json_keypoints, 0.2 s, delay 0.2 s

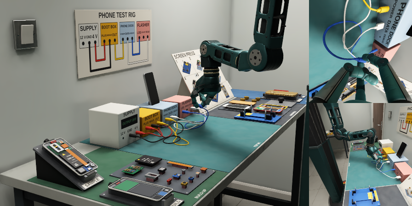R 412 -142 85, 47 -31 -83, 69 -45 56, 20, tips 0 29 106, 12 7 154, -11 6 154. Base. Camera -381 1265 454, 57 -79 -22, -81 -59 -1
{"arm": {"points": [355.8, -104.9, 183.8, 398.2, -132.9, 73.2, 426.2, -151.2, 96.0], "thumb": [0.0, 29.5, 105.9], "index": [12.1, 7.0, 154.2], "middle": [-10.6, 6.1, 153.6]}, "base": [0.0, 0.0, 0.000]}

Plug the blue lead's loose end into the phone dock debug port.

{"arm": {"points": [386.0, -125.6, 173.9, 439.6, -130.0, 65.9, 461.2, -131.7, 79.7], "thumb": [0.0, 30.2, 105.1], "index": [-3.7, -2.1, 145.3], "middle": [5.4, -3.3, 144.3]}}
